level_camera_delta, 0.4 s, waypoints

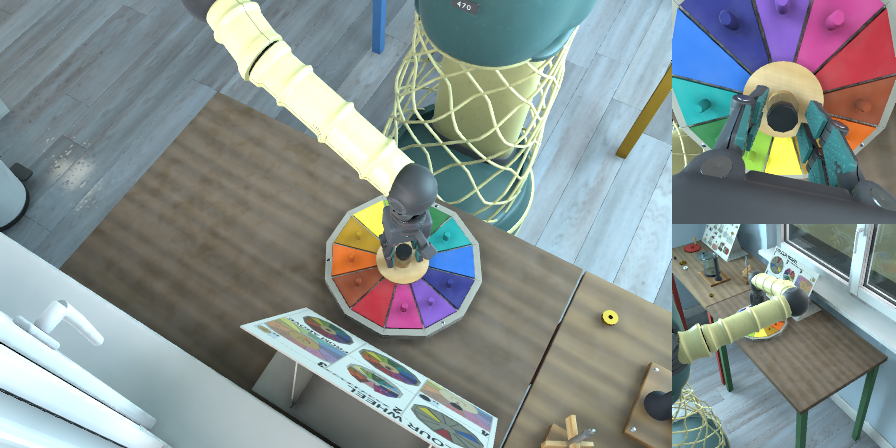R 92 1105 538, 0 100 0, -98 0 -20, 47. Camera 1977, -3 88 48, 100 4 0

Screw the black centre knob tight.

R500500500500500500460
